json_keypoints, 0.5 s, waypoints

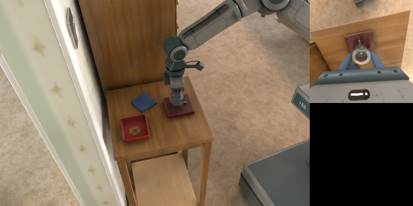R 620 -270 72, 0 0 -100, 27 96 0, 57. Camera 938 481 889, -20 -66 -72, -93 36 -7
{"arm": {"points": [619.8, -269.6, 192.3, 609.5, -307.3, 72.5, 629.9, -233.1, 72.2]}}

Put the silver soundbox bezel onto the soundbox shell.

{"arm": {"points": [617.4, -269.0, 178.1, 608.6, -301.2, 58.2, 626.0, -238.0, 57.9]}}
